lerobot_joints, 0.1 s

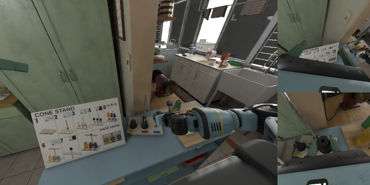R joints 84 63 -98 129 9 -66 -90, 488 -267 143, 83 0 -56, 0 -100 0, 37. L joints 15 130 28 124 -70 35 31, 437 233 531, 78 -34 -53, -43 -90 -5, 110. Torso joints 499. Base. Head -17 34. Camera 123 -26 602, 79 -24 -56, -29 -96 0
{"right_j1.pos": 83.6, "right_j2.pos": 63.1, "right_j3.pos": -98.2, "right_j4.pos": 129.4, "right_j5.pos": 9.0, "right_j6.pos": -65.9, "right_j7.pos": -89.9, "right_grip.pos": 34, "left_j1.pos": 15.1, "left_j2.pos": 130.1, "left_j3.pos": 27.6, "left_j4.pos": 124.3, "left_j5.pos": -69.9, "left_j6.pos": 35.1, "left_j7.pos": 31.3, "left_grip.pos": 100, "t1.pos": 499.2, "forward.pos": 0.0, "left.pos": 0.0, "turn_left.pos": 0.0, "pan.pos": -17.1, "tilt.pos": 34.4}

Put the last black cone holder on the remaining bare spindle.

{"right_j1.pos": 82.4, "right_j2.pos": 62.6, "right_j3.pos": -98.5, "right_j4.pos": 128.6, "right_j5.pos": 7.4, "right_j6.pos": -65.5, "right_j7.pos": -89.1, "right_grip.pos": 31, "left_j1.pos": 15.1, "left_j2.pos": 130.1, "left_j3.pos": 27.6, "left_j4.pos": 124.3, "left_j5.pos": -69.9, "left_j6.pos": 35.1, "left_j7.pos": 31.3, "left_grip.pos": 100, "t1.pos": 499.2, "forward.pos": 0.1, "left.pos": 0.0, "turn_left.pos": 0.0, "pan.pos": -17.0, "tilt.pos": 34.4}
